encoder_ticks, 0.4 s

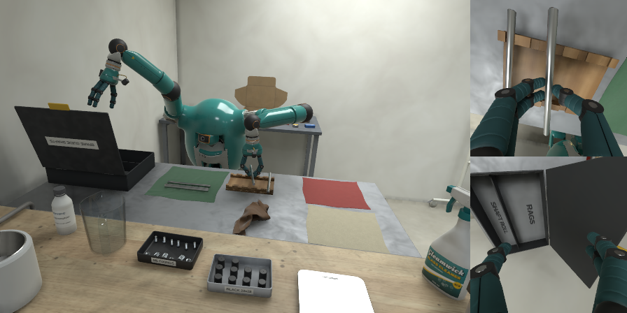R joints 151 11 82 57 77 107 136, 590 -343 360, 25 -25 -93, 97 1 26, 120, tips 0 -69 145, 12 68 147, -12 68 146. L joints 127 86 -90 113 -75 88 -27, 471 278 64, 0 5 -100, 19 -98 -5, 8, tips 0 13 145, 12 -12 146, -12 -12 146. Torso joints 370. Base. Camera 1723 395 621, -92 -15 -36, -17 99 3
3767,2172,2987,2702,2921,3266,3599,120,0,-69,145,12,68,147,-12,68,146,3498,3030,1026,3334,1197,3050,1746,8,0,13,145,12,-12,146,-12,-12,146,370,0,0,2048

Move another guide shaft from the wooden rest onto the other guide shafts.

3766,2171,2987,2703,2921,3266,3598,120,0,-69,146,12,68,147,-12,68,146,3519,2937,1037,3316,1220,3033,2011,0,0,9,144,12,-9,145,-12,-9,145,370,0,0,2048
